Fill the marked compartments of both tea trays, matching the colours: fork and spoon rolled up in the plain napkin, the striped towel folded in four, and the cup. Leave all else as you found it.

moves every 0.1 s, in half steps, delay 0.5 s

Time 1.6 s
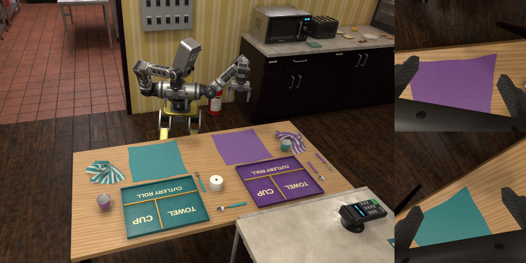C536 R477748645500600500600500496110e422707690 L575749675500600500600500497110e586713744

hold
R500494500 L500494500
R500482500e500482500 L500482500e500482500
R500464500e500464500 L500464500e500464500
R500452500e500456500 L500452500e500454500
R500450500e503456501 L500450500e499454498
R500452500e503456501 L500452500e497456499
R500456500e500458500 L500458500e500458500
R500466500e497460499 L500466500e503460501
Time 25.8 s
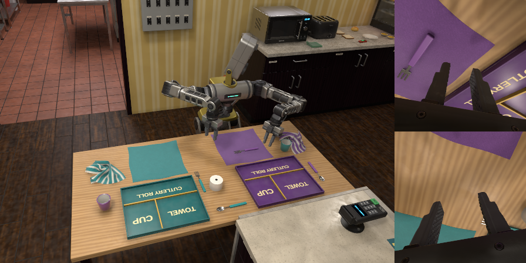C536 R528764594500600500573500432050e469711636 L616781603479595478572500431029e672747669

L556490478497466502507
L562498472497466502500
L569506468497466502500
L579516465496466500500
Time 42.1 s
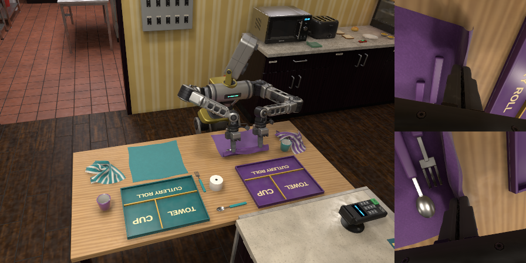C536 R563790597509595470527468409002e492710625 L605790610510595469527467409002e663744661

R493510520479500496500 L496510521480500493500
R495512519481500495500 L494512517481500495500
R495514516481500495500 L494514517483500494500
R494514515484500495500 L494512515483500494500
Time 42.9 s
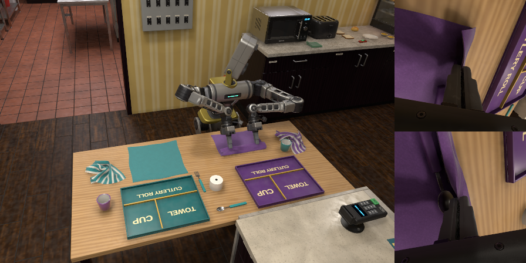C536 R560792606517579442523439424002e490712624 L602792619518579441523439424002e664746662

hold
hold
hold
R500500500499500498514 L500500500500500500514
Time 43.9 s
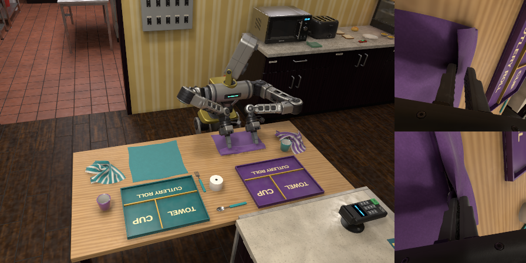C536 R560794608519575436521433429016e492714623 L602794620520574436521433429016e663747661

R497494504503500501500 L498494505503500501500
R498488508505500502500 L498490508505500502500
R497484511505500502500 L496484509505500502500e500484500
R495484512506500503500 L495482512508500502500e503484501
R494482515511502503504 L494482515511500503505e501484502
R495480516517502506500e483480519 L495482516516500505500
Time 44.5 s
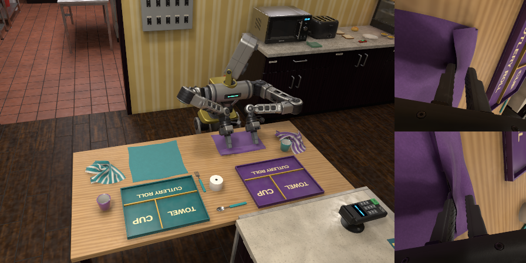C536 R559794608519575437522434428016e491713623 L602794621520575436521434428016e663747661

R495480519523500508505e484478520 L495480519523500508509
R495480519525500509500e481482515 L495480519525500509500
R494484522527500508500e482492513 L496482521528500509500
R492486527529500507500e485494511 L492484527530500508500
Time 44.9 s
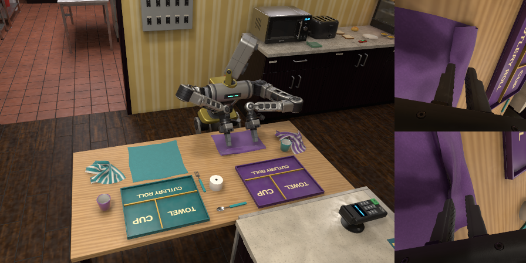C536 R559790611518578440523438425016e489710626 L601790623518578441522438425016e663744661

R491490533530500508500 L491490533530500508500
R488498544530500508500 L488500544527500508500
R483508555527500508500 L483510555527500508500
R480516566525500509500 L480516566527500508500
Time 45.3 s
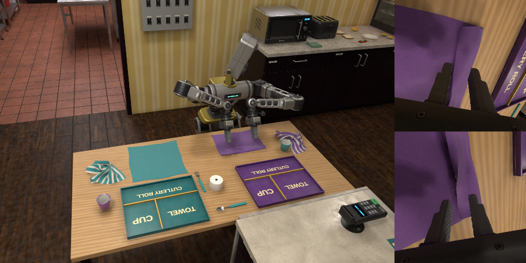C536 R557786615513588455525453416025e485707629 L600786627513588455525453416025e664741662

R480520571525500509500 L480520571525500507500
R481522568525500507500e501504497 L481522568525500507500
R481520561522500506507 L481518561522500506507
R485514547516500505500 L486512545516500505500
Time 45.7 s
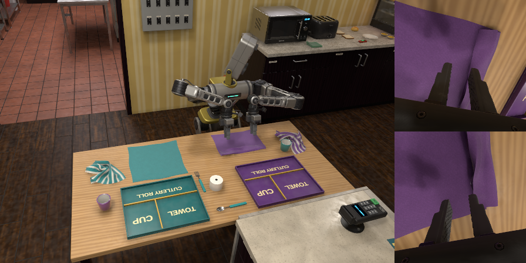C536 R555784623507597475528474407025e483707630 L597785636507596475528474408025e663742662

R492508530511500503500 L492508530511500503500
R496504514505500502500 L496504514
hold
L500500500
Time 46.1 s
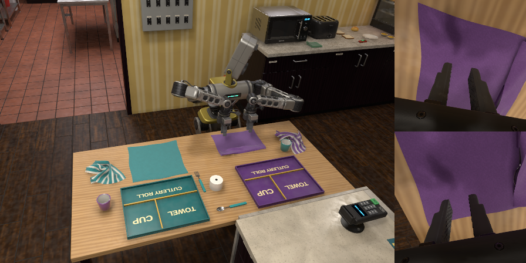C536 R550789640501600495529494404032e483708629 L592789652502600495529495404032e663746661

hold
hold
hold
R500504500 L500506500
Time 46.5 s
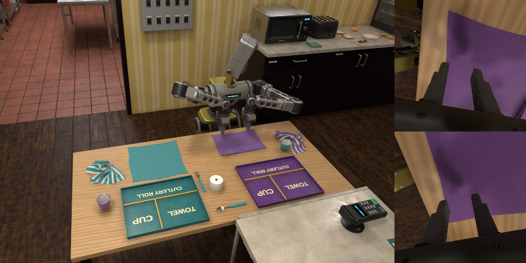C536 R549790644500600500529500404032e483709629 L591790656500600500529500404032e662747660

R500510500 L500510500
R499518503 L498518501
R498524505 L499524503
R499526503 L499528503
R499526503502500499496 L501526502501500502496
R499520503 L500520500
R501512502 L500512500
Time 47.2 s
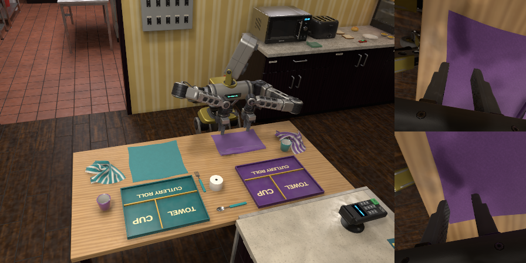C536 R549792644500600500529500404032e484710628 L591792656500600500529500404032e662748660

R501506502
L500502500
hold
hold
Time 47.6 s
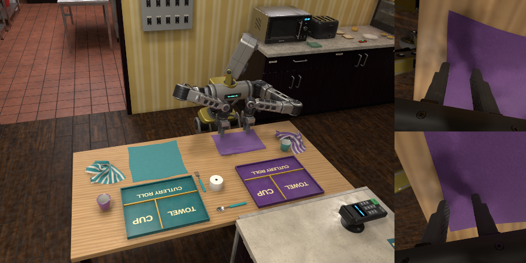C536 R549798645500600500529500404028e486712626 L591798656499600500529500404028e663752661

hold
hold
R500502500
R500504500 L500502500
R500504500 L500504500
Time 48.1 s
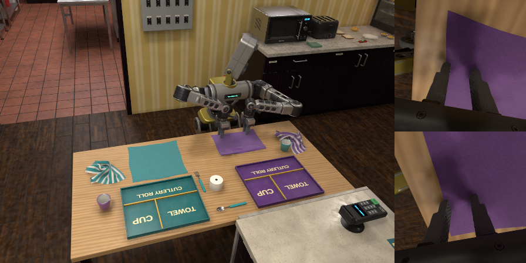C536 R549798645500600500529500404028e487712625 L591799656499600500529500404028e663752661

R500506500 L500506500
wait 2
R499506498500500500495 L499506498502500499495
R500504496 L501506497
R502504495500500500495 L502504495500500500495
R502504495 L502504495
R502504495500500500495 L502504495500500500495
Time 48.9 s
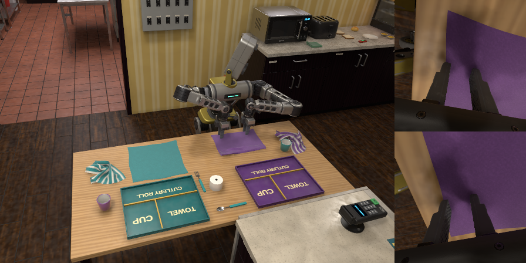C536 R549799645500600500529500404028e487712625 L591799656499600500529500404028e663752661

R501506493 L502504495
R501506493500500500496 L503506494500500500495
R501506493 L503506494
R501504493500500500497 L503504494499500498497
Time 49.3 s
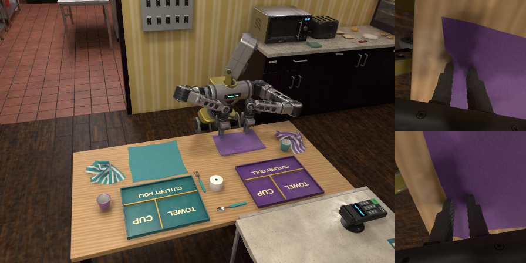C536 R549799644500600500529500404018e487713625 L591799656500600500529500404019e663752661

R501506493 L503506494
R501506493498500501497 L503506496500500500497
R500506496 L503506496
hold
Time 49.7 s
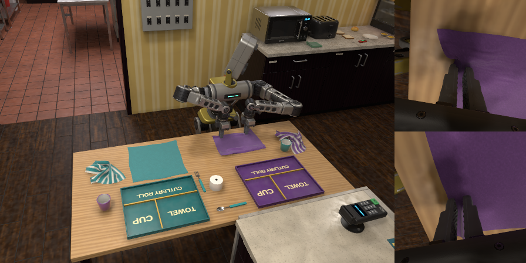C536 R549799643500600501529500404010e486713625 L591799655499600500528500404009e663752661

L503506498501500497504
R499504498500502500497
hold
hold
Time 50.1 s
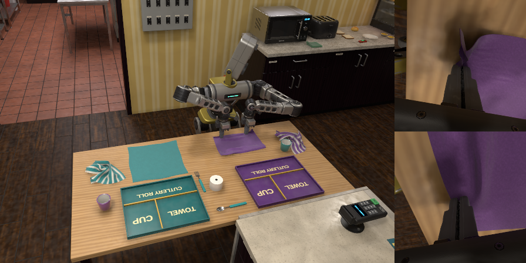C536 R550799642500600500529500404002e487713625 L591799654499600500528500404002e663752661

R497506499501500502504
hold
hold
R498500497 L503500498
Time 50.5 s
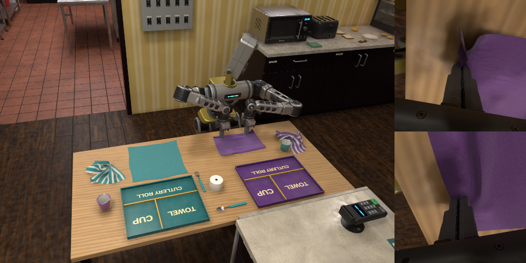C536 R550799642501600500529500404002e486713625 L591799654500600500528500404002e663752661

R499496494 L504496495
R501486490 L505486493
R502476487498500501500 L504476491500498500500
R503470485 L505472488
R504470482 L506470485
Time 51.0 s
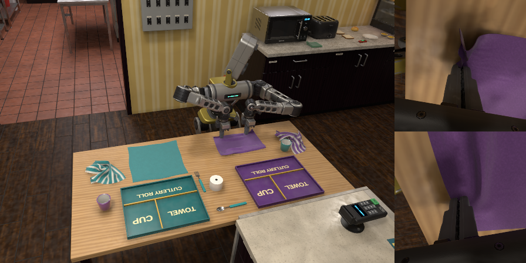C536 R550799642500600501529500404002e486713625 L591799653500600500528500404002e663752661

R504470479501500502500 L505470481502500499500
R507470475 L508470477
R507470468504500503500 L508470470504500500500
R510470465506500503500 L511470466505500502500e502470503
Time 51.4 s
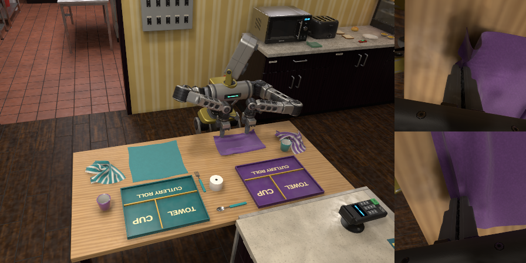C536 R550795640500600500529500404002e485712626 L592795652500600500529500404002e663750661

R511472462506500503500 L512472464505500502500e503462505
R510472460506500503500 L512472461505500502500e496472500
R511474459506500503500 L513474458508500502500e494486497
R511480459506500503500 L513478458508500502500e494488497
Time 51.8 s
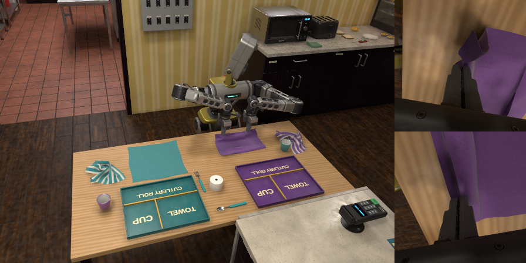C536 R552788635500600501529501404002e484711627 L593788647500600501529501404002e663746661

R512488456508500502500 L513486458508500502500e491484496
R513494454508500502500 L514494455508500502500e491482496
R513498454509500504500 L515498453510500501500e486488492
R513502454509500504500 L515502453510500501500
